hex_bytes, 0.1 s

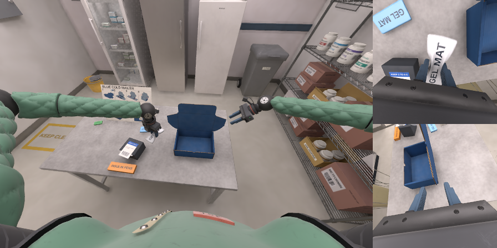R 293 591 548, -71 70 5, 9 3 100, 45. L -212 667 489, 0 100 -1, 85 0 -53, 29. Base. Head 0 49. Camera 813, 0 76 65, 100 0 0

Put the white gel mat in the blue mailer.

8008008008008008009778AB941801809807709BDD800800800800800
